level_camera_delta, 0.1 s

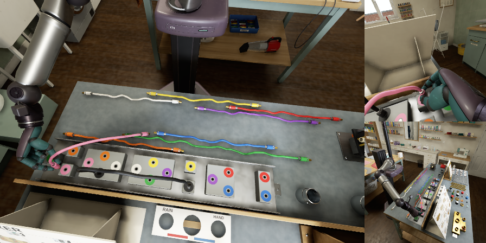R -420 556 97, 55 70 -45, -63 0 -77, 3, tips 12 33 124, 17 58 125, 7 45 63, -10 43 55, -22 42 50. Base. Camera 1506, 1 91 42, 100 -1 0

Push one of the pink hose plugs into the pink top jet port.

R507504492500500500497t506521493i503483493m500500500r500500501l500500500 B500500500
